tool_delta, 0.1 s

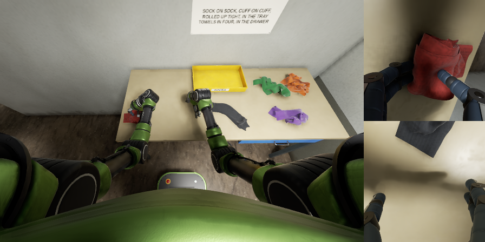R 73 796 507, 0 100 0, 51 0 -86, 126, tips 0 -75 145, 12 74 147, -12 74 147. L -321 827 471, -31 95 -3, -95 -31 -8, 39, tips 0 30 146, 12 -25 146, -12 -25 147. Base. Head 0 63. Camera 1674, 0 89 45, 100 0 0

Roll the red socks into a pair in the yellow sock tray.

R500500500t500500500i500500500m500500500 L500503502496500500490t500494500i500505500m500505500 B500500500 E500500
